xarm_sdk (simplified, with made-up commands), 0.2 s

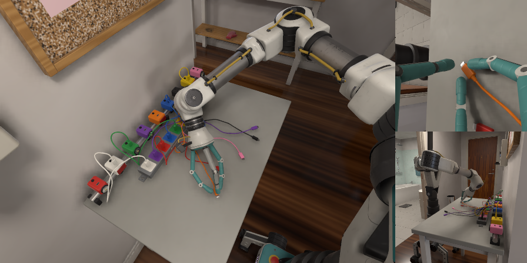R 383 -62 24, -57 47 -68, 52 -43 -73, 21, tips 0 -17 199, 15 8 200, -15 9 199. Base. Camera 277 201 681, 32 -53 -79, -88 -47 -4
arm.set_servo_cartesian([383.4, -62.2, 24.5, -132.9, 0.1, 50.4])
arm.set_gripper_position(104)
arm.move_thumb(0.0, -17.1, 199.3)
arm.move_index(14.8, 8.5, 199.5)
arm.move_middle(-14.8, 8.7, 199.4)
base.move(0.0, 0.0, 0.0)

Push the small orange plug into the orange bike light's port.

arm.set_servo_cartesian([384.1, -62.1, 14.4, -133.0, -0.4, 43.9])
arm.set_gripper_position(109)
arm.move_thumb(0.0, -17.0, 199.5)
arm.move_index(15.4, 9.0, 199.7)
arm.move_middle(-15.5, 9.0, 199.6)
base.move(-0.1, 0.0, 0.0)
